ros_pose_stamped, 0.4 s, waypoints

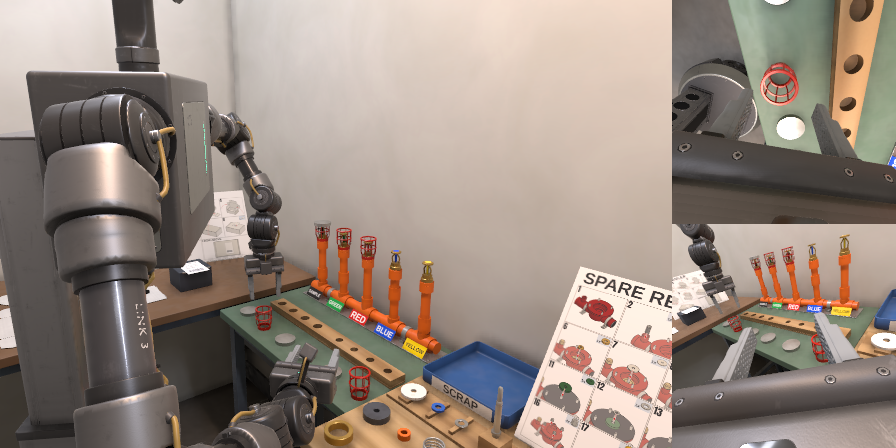R 333 -3 186, 31 95 0, 95 -31 0, 66. L 220 514 101, 0 1 -100, 98 18 0, 68. Base. Camera 268 -837 668, 12 96 -25, 99 -12 1
right_pose: {position: {x: 0.3328, y: -0.0028, z: 0.1858}, orientation: {x: -0.571, y: -0.415, z: -0.572, w: 0.418}}
right_gripper: {position: 0.0664}
left_pose: {position: {x: 0.2197, y: 0.5138, z: 0.1012}, orientation: {x: -0.641, y: -0.767, z: -0.003, w: 0.002}}
left_gripper: {position: 0.0678}
base: {forward: 0.0000, left: 0.0000, turn_left: 0.000}

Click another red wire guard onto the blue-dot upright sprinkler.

right_pose: {position: {x: 0.3332, y: -0.0029, z: 0.1855}, orientation: {x: -0.571, y: -0.415, z: -0.573, w: 0.417}}
left_pose: {position: {x: 0.2133, y: 0.5131, z: 0.0410}, orientation: {x: -0.638, y: -0.770, z: -0.001, w: -0.002}}
base: {forward: -0.0001, left: 0.0000, turn_left: 0.000}
